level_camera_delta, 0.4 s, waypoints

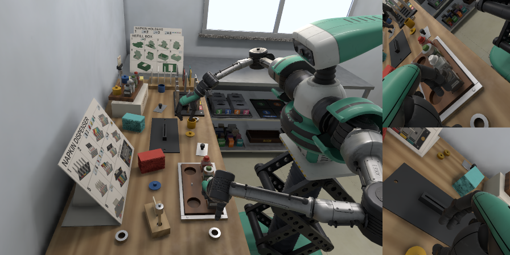R 17 640 1113, 0 100 0, -100 0 -7, 30, tips 15 24 124, 24 69 126, 6 69 125, -10 40 66, -22 39 59. L 125 638 555, -1 100 1, -7 1 -100, 54, tips 15 -13 124, 24 -81 126, 6 -81 125, -10 -40 66, -22 -39 60. Base. Camera 751, 4 53 85, 100 -7 0

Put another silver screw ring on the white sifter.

R500500500500500500501t500500500i500500500m500500500r500499500l501500500 L501563482499466500501t500500500i500500500m500500500r500500500l500500500 B500500500
